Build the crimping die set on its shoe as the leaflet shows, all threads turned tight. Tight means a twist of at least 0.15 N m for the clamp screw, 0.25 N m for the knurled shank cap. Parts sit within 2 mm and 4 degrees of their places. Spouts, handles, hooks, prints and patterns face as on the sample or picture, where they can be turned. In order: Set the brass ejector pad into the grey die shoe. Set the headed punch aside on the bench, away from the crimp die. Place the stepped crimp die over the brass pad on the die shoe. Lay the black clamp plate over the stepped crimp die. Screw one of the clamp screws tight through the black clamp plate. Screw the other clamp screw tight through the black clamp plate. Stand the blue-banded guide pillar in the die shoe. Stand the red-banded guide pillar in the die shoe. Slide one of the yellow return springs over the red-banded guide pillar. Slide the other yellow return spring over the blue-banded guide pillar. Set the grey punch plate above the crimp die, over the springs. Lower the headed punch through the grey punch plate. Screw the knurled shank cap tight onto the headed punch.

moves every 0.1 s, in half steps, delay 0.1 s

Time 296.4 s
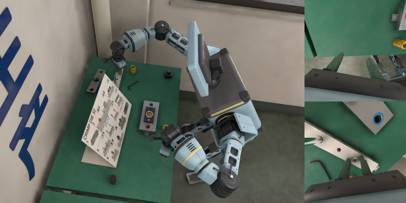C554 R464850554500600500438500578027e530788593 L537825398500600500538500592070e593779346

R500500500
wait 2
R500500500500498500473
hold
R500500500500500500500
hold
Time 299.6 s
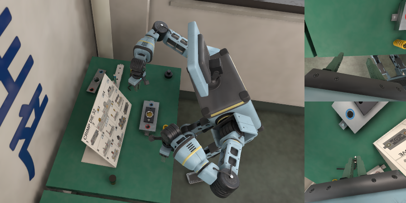C554 R498837508500600500452500412012e525779580 L537825398500600500538500592070e593779346

R533494452500442500500
R535494453498442499500
R535494453498442499500
R535494453500442500500e489490461
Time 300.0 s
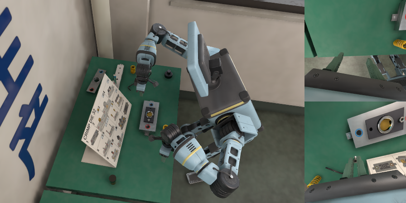C554 R506835498500600500495500400012e522779573 L537825398500600500538500592070e593779346

R535492453500442500500e489490456
R535492453500442500500
R535498453500444500500
R530502458500448500500
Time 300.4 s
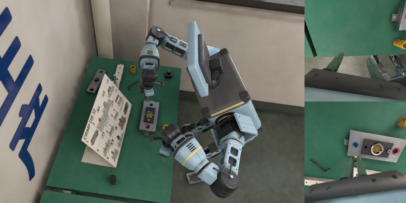C554 R513834488500600500538500408012e519778564 L537825398500600500538500592070e593779346

R526508464500456500500
R516516477500472500500
R508522491500488500500
R501516498
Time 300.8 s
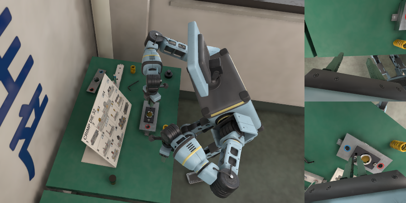C554 R518836481500600500562500421012e517781558 L537825398500600500538500592070e593779346

hold
hold
hold
hold
R500508500501500498500
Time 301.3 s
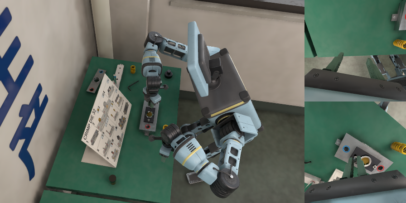C554 R518838481500600500562500422012e517781558 L537825398500600500538500592070e593779346

R500516500
R500518500e499502497
R500516500
R502514501
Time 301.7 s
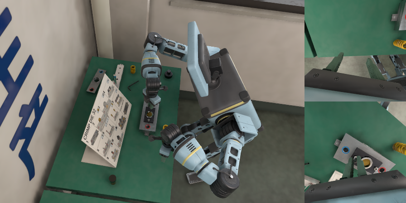C554 R518841481501600500562500422012e517782558 L537825398500600500538500592070e593779346

R502514501
R500512500
R500510500
hold
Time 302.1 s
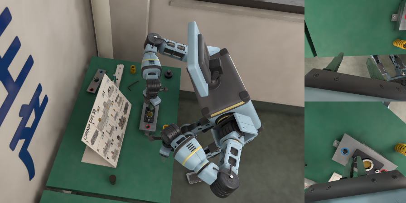C554 R518844481500600500562500422012e517783558 L537825398500600500538500592070e593779346

hold
hold
R499504502500546500500
R499504502500594500500e503486502
R499502502500612500500
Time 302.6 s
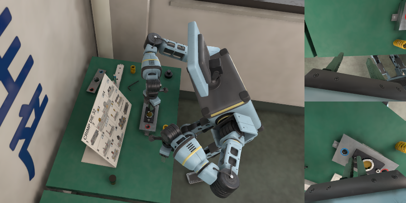C554 R518844481500600500543500409012e517782558 L537825398500600500538500592070e593779346

R499502502500612500500
R499502502502612501500e505482496
R499502502502614501500
R499502502500614500500e507478497
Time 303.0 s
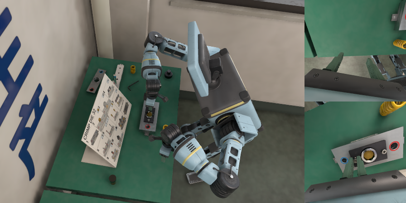C554 R518844481501600500461501408012e518778557 L537826398500600500538500592070e593779346

R499502502500612500500
R499502502502612501500
R499502502502612501500e509474493
R499502502500612500500
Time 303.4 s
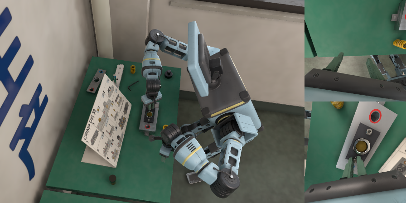C554 R518844481501600500405501469012e519774557 L537825398500600500538500592070e593779346

R499500502502612501500
R499500502502612501500e510474492
R499500502502612501500
R499500502502612501500
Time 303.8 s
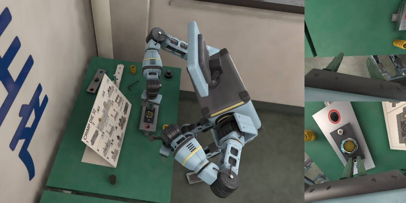C554 R518844481501600500413501550012e521769555 L537825398500600500538500592070e593779346

R499500502502612501500e513470489
R499500502502612501500
R500500500502614501500
R500500500502612501500e516466484
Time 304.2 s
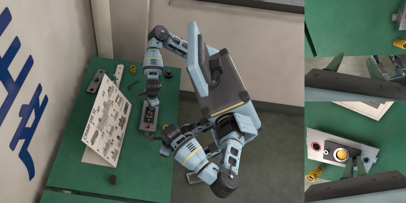C554 R518844481501600500480500598012e524763554 L537825398500600500538500592070e593779346

R500498500502612501500
R500498500502612501500
R500498500502612501500
R500498500502612501500e525462478
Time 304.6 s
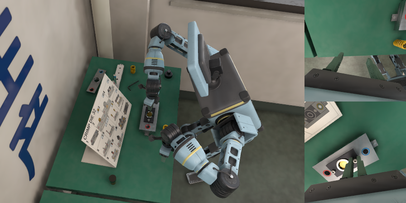C554 R518844481501600500560499580012e528756550 L537825398500600500538500592070e593779346

R500498500500604500500
R500498500500564500500
R498498499500522500500
R498498499500504500500
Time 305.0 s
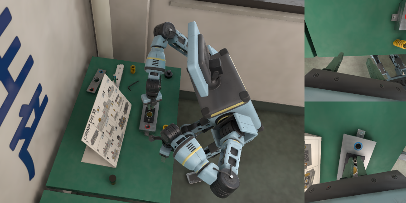C554 R518844481501600500595499532012e531751547 L537825398500600500538500592070e593779346

hold
hold
R500498500500496500510
R500498500500486500508e487516513
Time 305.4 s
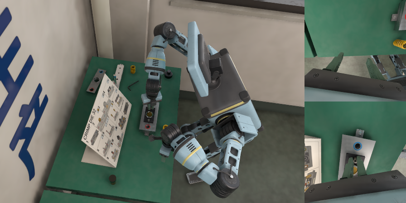C554 R518844481501600500595499532013e531751547 L537825398500600500538500592070e593779346

R500498500500446500500e459562536
R499502502500406500500e451582543
R498502503500390500500
R500500500500386500500
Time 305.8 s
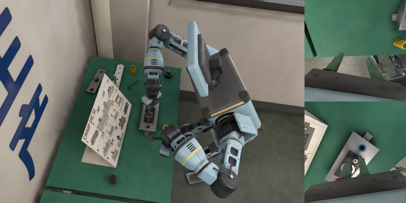C554 R518844481501600500561499579020e523764554 L537825398500600500538500592070e593779346

R501500498500386500500
R500500500500386500500
R500502500501386498500e490524505
R500502500501384498500
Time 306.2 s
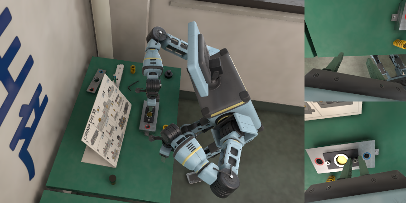C554 R518844481501600501480499598020e520770556 L537825398500600500538500592070e593779346

R500500500498384499500
R500500500498386499500e493522508
R502500501500386500500
R500500500500386500500
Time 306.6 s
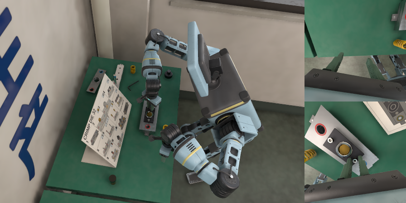C554 R518844481501600500412500548020e519776557 L537825398500600500538500592070e593779346

R500500500500384500500e494518506
R500500500500384500500
R500500500500386500500
R500502500501386498500e495520501
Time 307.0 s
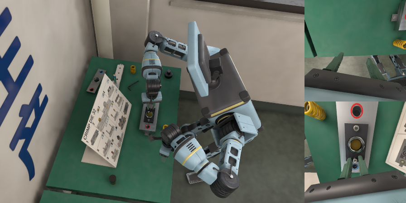C554 R518844481500600500407500464020e517780558 L537825398500600500538500592070e593779346

R500500500501384498500
R500500500498384499500e497514501
R500500500498386499500
R500500500500386500500
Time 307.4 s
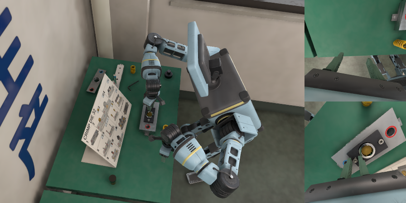C554 R518844481501600500467500406020e517784558 L537825398500600500538500592070e593779346

R500500500500386500500e497514498
R500502500501384498500
R500500500501384498500
R500502500500386500500e498510499
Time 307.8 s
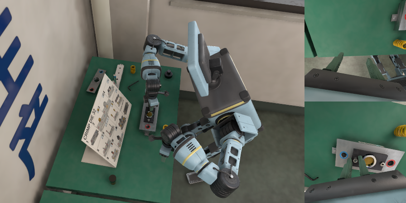C554 R518844481501600501551500414020e516788558 L537825398500600500538500592070e593779346

R500500500498386499500
R500500500498392499500
R500500500500432500500
hold
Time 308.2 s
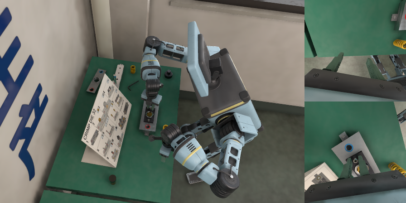C554 R518844481501600500595499468020e515790558 L537825398500600500538500592070e593779346

hold
R500500500500500500500
R500500500
R500500500500500500480
R500500500500504500500
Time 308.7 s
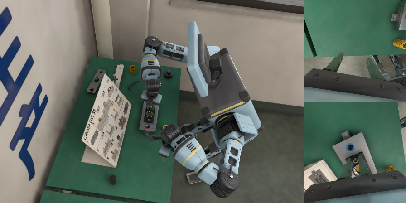C554 R518844481500600500595500470020e515790558 L537825398500600500538500592070e593779346

R500500500500514500500
R500500500500552500500e502490501
R500500500500592500500
R500500500502612501500
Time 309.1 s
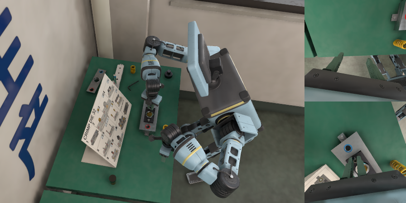C554 R518844481501600500577499436012e516789558 L537825398500600500538500592070e593779346

R498500499502614501500e503482499
R498500499502614501500
R497500501502614501500
R497500501502614501500e503484502
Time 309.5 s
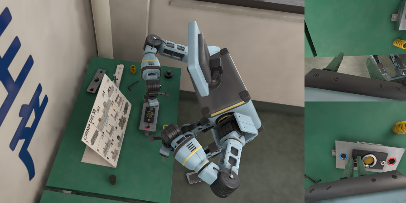C554 R518844481501600500502500400012e516786558 L537825398500600500538500592070e593779346

R497500501501616503500
R497500501501616503500e505478499
R499500502502614501500
R499500502502614501500
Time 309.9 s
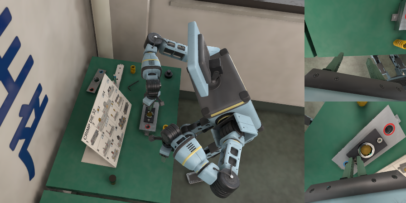C554 R518844481501600500425501433012e517782558 L537825398500600500538500592070e593779346

R499498502502614501500e505478499
R499498502502616501500
R499498502502616501500
R499498502502614501500e507478497
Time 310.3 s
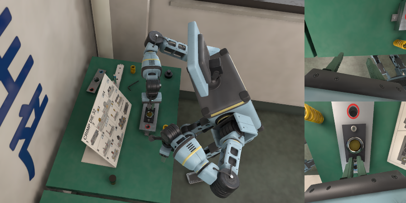C554 R518844481501600500401501514012e518778557 L537825398500600500538500592070e593779346

R499498502502614501500
R499498502502614501500
R499498502502614501500e509474493
R500498500502614501500
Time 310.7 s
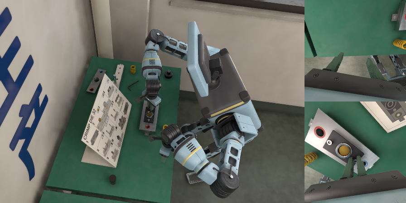C554 R518844481501600500446501584012e519773557 L537825398500600500538500592070e593779346

R500498500502616501500e511470490
R500498500502616501500
R500498500502614501500
R500498500502614501500e513468489
